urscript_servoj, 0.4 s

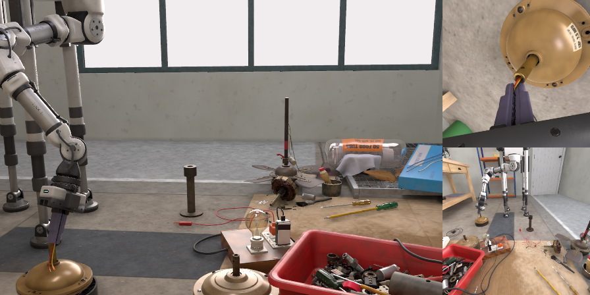R joints 113 86 -139 97 40 -51 43, 327 -509 165, -10 -46 -88, 40 79 -46, 2. Torso joints 205. Camera 870 -1581 627, -11 97 -21, 99 11 -2
servoj([1.9671, 1.5087, -2.4317, 1.6913, 0.6895, -0.8868, 0.7564])
rq_move(251)
set_torso([0.205])

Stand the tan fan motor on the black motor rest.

servoj([1.9650, 1.5074, -2.4302, 1.6855, 0.6971, -0.8856, 0.7466])
rq_move(158)
